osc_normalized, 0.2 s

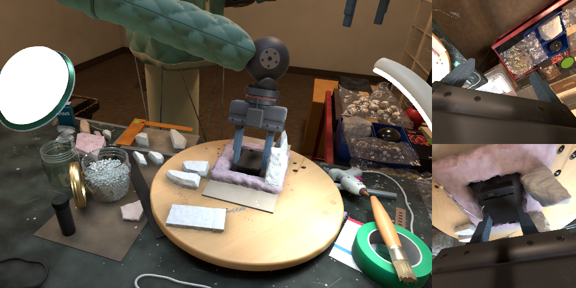R 897 -211 830, 23 -24 -95, 72 69 0, 49. L 756 214 1069, 0 0 -100, 0 100 0, 110. Camera 1339 -540 1189, -75 42 -51, 47 88 3

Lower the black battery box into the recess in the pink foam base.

[0.001, -0.003, -0.002, -0.005, 0.001, 0.000, -0.17, 0.000, 0.000, 0.000, 0.000, 0.000, 0.000, -1.00]
